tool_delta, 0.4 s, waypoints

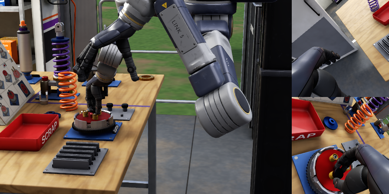R -175 513 1564, 0 100 0, -47 0 88, 17, tips 13 31 124, 24 63 125, 6 63 124, -10 40 61, -21 40 55. L -86 275 1087, 0 100 0, 99 0 -15, 96, tips 15 12 123, 21 -106 124, 4 -106 125, -13 -107 122, -28 -104 102. Base. Camera 603, 0 29 96, 100 1 0

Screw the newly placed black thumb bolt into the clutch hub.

R501501499499500584486t500499500i499500500m500500499r500500499l501500500 L500500500500500500500 B500500500
